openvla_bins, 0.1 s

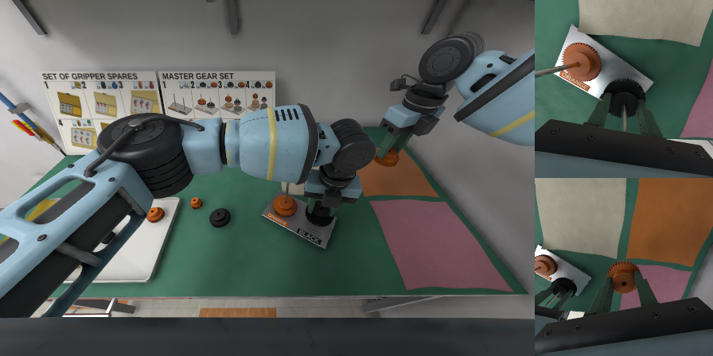R 319 -71 467, 0 66 75, 94 -26 22, 37. L 140 82 465, 1 66 75, 98 13 -12, 43. Base. Head 0 49. Camera 1312, 0 -66 -75

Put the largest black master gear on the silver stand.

128 128 128 128 128 128 0 128 129 130 128 128 128 76 128 128 128 128 128
